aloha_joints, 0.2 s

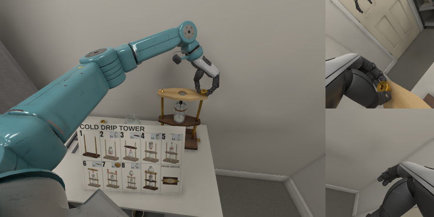R joints 103 60 -77 63 83 -70 3, 612 -489 397, 0 0 -100, 100 -1 0, 86, tips 15 -4 124, 24 97 126, 6 97 125. L joints 96 29 -76 59 109 -74 -47, 610 153 339, 0 0 -100, -27 96 -1, 19, tips 16 -30 124, 23 -65 125, 6 -63 125. Torso joints 310. Base. Head 33 42. Camera 139 46 652, 62 40 -67, 54 -84 0
[1.669, 0.515, -1.333, 1.031, 1.901, -1.293, -0.826, 0.20, 0.016, -0.030, 0.124, 0.023, -0.065, 0.125, 0.006, -0.063, 0.125, 1.799, 1.045, -1.352, 1.098, 1.442, -1.224, 0.049, 0.89, 0.015, -0.004, 0.124, 0.024, 0.097, 0.126, 0.006, 0.097, 0.125, 0.310, 0.000, 0.000, 0.000, 0.574, 0.733]

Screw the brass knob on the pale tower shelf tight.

[1.670, 0.515, -1.333, 1.033, 1.901, -1.294, -0.823, 0.04, 0.014, -0.057, 0.113, 0.021, -0.050, 0.119, 0.006, -0.052, 0.120, 1.799, 1.048, -1.352, 1.101, 1.443, -1.224, 0.050, 0.90, 0.015, -0.004, 0.124, 0.024, 0.098, 0.125, 0.006, 0.097, 0.125, 0.310, 0.000, 0.000, 0.000, 0.572, 0.733]
